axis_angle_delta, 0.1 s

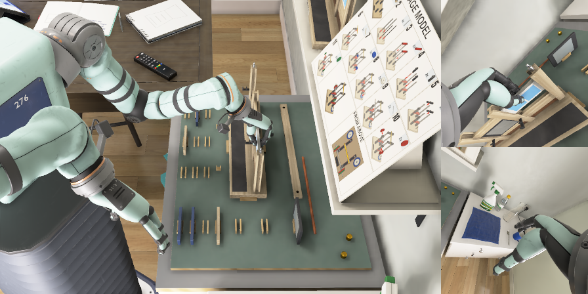R 430 -55 453, 0 0 -100, 100 0 0, 81, tips 13 -10 103, 18 89 104, 3 90 105. L 397 443 166, 2 0 -100, -83 -56 -2, 3, tips 13 -32 105, 17 -47 106, 4 -48 105. Base. Camera 746 -316 1106, -34 56 -76, 85 53 0

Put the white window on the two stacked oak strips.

right position: 0.0 0.0 0.0
left position: -0.1 0.0 -2.3; rotation: -0.93 0.35 0.09 0.6; gripper: 0.0; thumb: 0.2 -1.5 -0.5; index: 0.0 0.9 -0.4; middle: 0.0 0.4 -0.2
base: 0.0 0.0 0.0
